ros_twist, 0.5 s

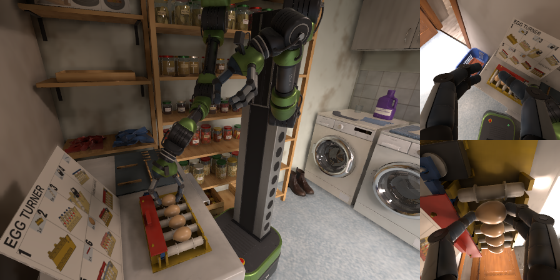R 580 82 909, 8 24 -97, -95 32 0, 48, tips 0 -33 145, 12 34 146, -12 30 147. L 531 301 1300, 69 12 -71, 18 -98 0, 29, tips 0 24 146, 12 -23 146, -12 -23 147. Base. Camera 879 626 1388, -63 -68 -37, -74 67 2

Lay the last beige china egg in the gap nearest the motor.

right_twist: {linear: {x: 0.000, y: 0.000, z: -0.010}, angular: {x: 0.00, y: 0.00, z: 0.00}}
right_gripper: {position: 0.033}
right_thumb: {thumb_x: 0.000, thumb_y: 0.000, thumb_z: 0.000}
right_index: {index_x: 0.000, index_y: 0.000, index_z: 0.000}
right_middle: {middle_x: 0.000, middle_y: 0.000, middle_z: 0.000}
left_twist: {linear: {x: 0.000, y: 0.000, z: 0.000}, angular: {x: 0.00, y: 0.00, z: 0.00}}
left_gripper: {position: 0.030}
left_thumb: {thumb_x: 0.000, thumb_y: 0.000, thumb_z: 0.000}
left_index: {index_x: 0.000, index_y: 0.000, index_z: 0.000}
left_middle: {middle_x: 0.000, middle_y: 0.000, middle_z: 0.000}
cmd_vel: {linear: {x: 0.000, y: 0.000}, angular: {z: 0.000}}
